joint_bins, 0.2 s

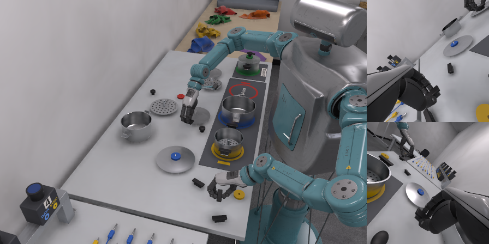R joints 66 68 -82 108 89 -30 -20, 469 -234 945, 11 13 -99, 61 77 17, 13, tips 15 31 124, 21 59 125, 4 60 125. L joints 80 61 -112 129 10 -51 83, 429 195 920, 17 -6 -98, -93 32 -18, 14, tips 15 -34 124, 21 -62 125, 4 -63 125. Torso joints 361. Base. Camera 674 906 1796, -13 -79 -60, -99 16 0

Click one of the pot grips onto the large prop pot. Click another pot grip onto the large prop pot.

129 127 128 129 124 127 133 1 128 128 128 128 128 128 128 128 128 128 130 128 127 128 131 128 2 128 128 128 128 128 128 128 128 128 128 116 103 109
